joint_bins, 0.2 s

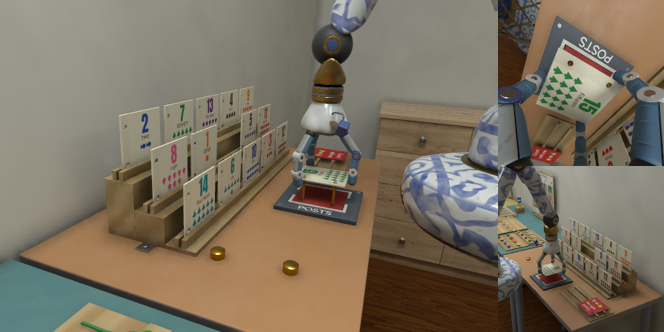R joints 9 23 10 133 -11 25 11, 386 1 63, -2 -1 -100, 100 0 -2, 111, tips 0 -65 147, 54 30 147, -56 31 147. Torso joints 499. Base. Camera 277 701 301, 34 -89 -31, -93 -37 5

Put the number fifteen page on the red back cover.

128 129 128 128 128 128 128 174 128 128 128 128 128 128 128 128 128 128 128 128 128
